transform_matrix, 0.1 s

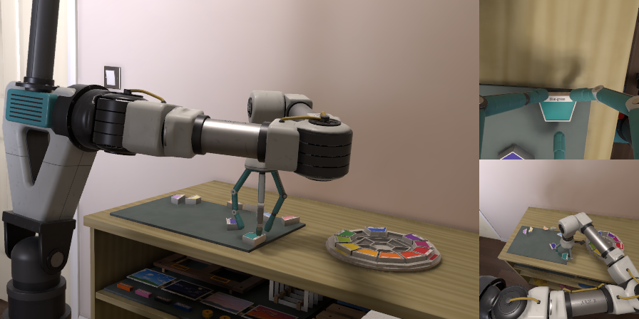R 418 -299 47, 0 0 -100, -90 43 0, 48, tips 0 -22 199, 19 11 199, -41 24 199. Base. Camera -776 -1072 494, 80 56 -19, 58 -81 4
matrix: -0.427 -0.904 0.001 0.418 -0.904 0.427 0.001 -0.299 -0.002 -0.001 -1.000 0.047; gripper: 0.048; thumb: 0.000 -0.022 0.199; index: 0.019 0.011 0.199; middle: -0.041 0.024 0.199
base: 0.000 0.000 0.000

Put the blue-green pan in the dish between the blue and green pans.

matrix: -0.427 -0.904 0.002 0.418 -0.904 0.427 0.001 -0.299 -0.001 -0.001 -1.000 0.042
